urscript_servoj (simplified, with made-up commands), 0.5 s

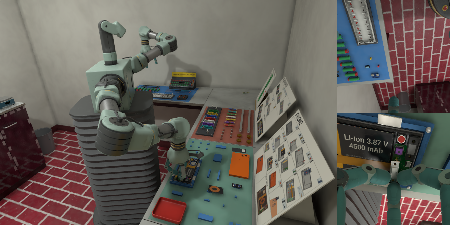R joints 92 80 -115 128 -126 83 -20, 318 -375 831, -2 5 -100, -69 -72 -2, 8, tips 0 -13 133, 11 7 133, -8 5 130. L joints 109 24 63 108 21 128 86, 164 587 1123, 0 0 -100, 0 -100 0, 142, tips 0 82 147, 71 -41 147, -71 -41 147. Torso joints 347. Base. Camera 281 -1075 1450, 1 91 -42, 100 -4 -6
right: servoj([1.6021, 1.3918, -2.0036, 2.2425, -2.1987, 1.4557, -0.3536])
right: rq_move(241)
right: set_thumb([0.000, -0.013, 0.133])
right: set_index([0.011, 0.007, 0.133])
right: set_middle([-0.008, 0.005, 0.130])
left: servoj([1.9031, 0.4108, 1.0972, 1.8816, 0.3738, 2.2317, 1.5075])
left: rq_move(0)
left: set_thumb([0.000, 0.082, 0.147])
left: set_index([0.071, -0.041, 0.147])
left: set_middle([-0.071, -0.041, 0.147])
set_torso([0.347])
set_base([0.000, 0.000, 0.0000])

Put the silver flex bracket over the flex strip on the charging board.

right: servoj([1.6178, 1.3614, -2.0508, 2.2212, -2.1933, 1.4451, -0.2703])
right: rq_move(255)
right: set_thumb([0.000, -0.011, 0.131])
right: set_index([0.009, 0.003, 0.131])
left: servoj([1.9013, 0.4115, 1.0984, 1.8832, 0.3758, 2.2311, 1.5066])
set_base([0.000, 0.000, 0.0003])
